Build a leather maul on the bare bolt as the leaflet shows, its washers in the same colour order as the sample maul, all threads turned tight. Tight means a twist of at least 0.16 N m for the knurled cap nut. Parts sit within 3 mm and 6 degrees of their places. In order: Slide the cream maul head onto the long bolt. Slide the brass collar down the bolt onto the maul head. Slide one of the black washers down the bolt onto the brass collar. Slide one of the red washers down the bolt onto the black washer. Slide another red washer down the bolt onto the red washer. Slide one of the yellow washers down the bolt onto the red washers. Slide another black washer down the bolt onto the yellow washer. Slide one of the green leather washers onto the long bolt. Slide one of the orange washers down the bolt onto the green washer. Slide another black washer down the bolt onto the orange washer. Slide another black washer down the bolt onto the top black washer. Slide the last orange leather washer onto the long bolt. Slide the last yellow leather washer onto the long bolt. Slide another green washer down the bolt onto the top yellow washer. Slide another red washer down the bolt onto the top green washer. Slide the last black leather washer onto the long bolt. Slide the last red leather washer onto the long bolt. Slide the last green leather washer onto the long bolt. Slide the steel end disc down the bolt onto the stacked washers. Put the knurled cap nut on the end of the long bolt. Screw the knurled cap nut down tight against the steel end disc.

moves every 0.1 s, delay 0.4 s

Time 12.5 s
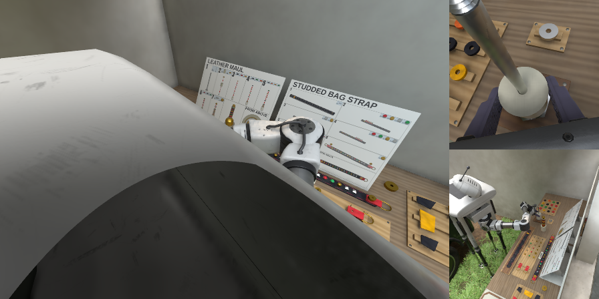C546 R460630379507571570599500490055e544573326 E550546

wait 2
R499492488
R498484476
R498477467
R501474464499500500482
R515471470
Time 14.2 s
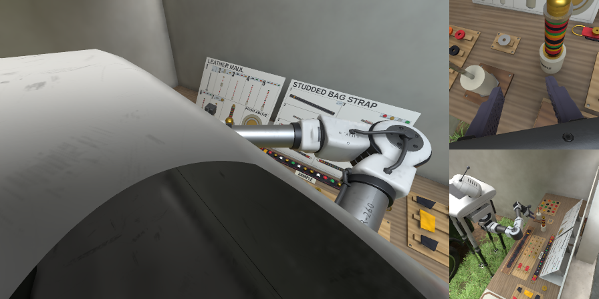C546 R494605358505574567600500493054e580562301 E550546

R557497495498499500500
R557497495498499500500
R557498495497499500500
R557499495
R557500495498499500500
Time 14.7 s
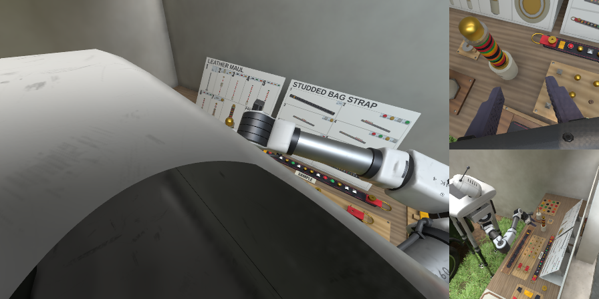C546 R527603355503578563600500495054e599567271 E550546

R558500495497499500500
R558499495497499500500
R557500495497500500500
R557500495498500500500
R558500495498499499500
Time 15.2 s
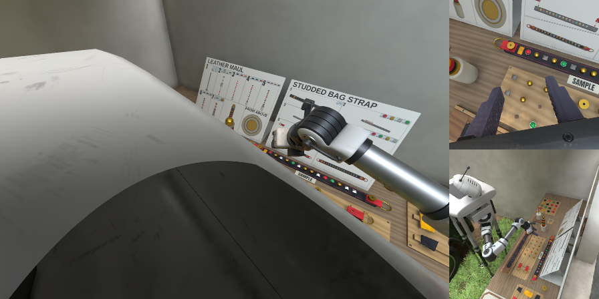C546 R554602352502580560600500497054e604574245 E550546

R558500495498499499500
R557501495497499500500e500509489
R557501495497499500500
R558501495
R558502495498499499500
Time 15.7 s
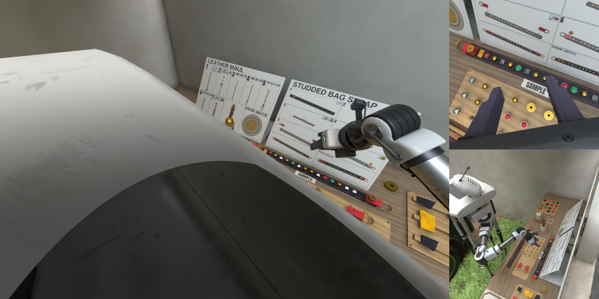C546 R588602349501583556600500499054e604579232 E550546

R557504495497499500500
R557506495497499500500
R557508494498499499500
R556511494498500499500
R555515495497500499500
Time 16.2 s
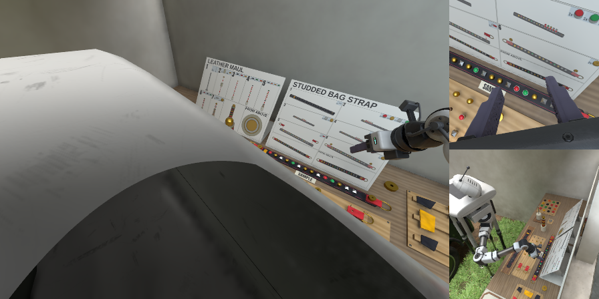C546 R615603347499585552600500501054e604581231 E550546

R554520496
R549528496498499499500
R543536496498499499500
R530545498
R517550499
